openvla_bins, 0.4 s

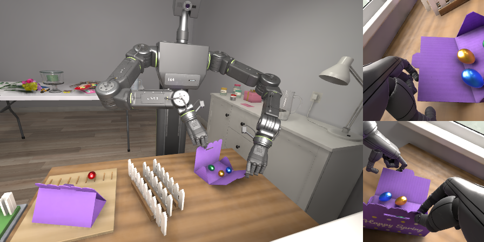R 88 99 665, 25 84 47, 34 38 -86, 0, tips 12 35 104, 14 43 105, 5 38 53, -8 35 47, -18 35 42. L 249 198 640, -14 91 38, 48 -27 84, 31, tips 12 -9 91, 13 -69 91, 5 -37 62, -9 -33 56, -18 -33 50. Base. Camera 424, 7 -93 -35

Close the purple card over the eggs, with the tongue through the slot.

128 128 128 128 128 128 0 128 128 128 128 128 128 128 128 128 128 128 128 128 128 128 109 101 146 140 129 153 98 128 128 128 128 128 128 128 128 128 128 128 128 128 128 128 128 128 128
